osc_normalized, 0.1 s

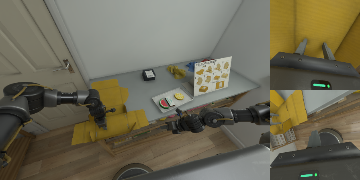R 350 -248 877, 32 51 -80, 8 -86 -51, 0. L 468 138 835, 0 0 -100, -100 -6 0, 52. Base. Head -11 46. Camera 127 -16 1514, 68 -13 -72, -19 -98 0

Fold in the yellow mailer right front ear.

[-0.004, 0.037, 0.001, 0.040, 0.106, -0.103, 1.00, -0.007, -0.036, -0.002, 0.001, 0.001, 0.006, 0.05, 0.000, 0.000, 0.000, 0.000, 0.000]
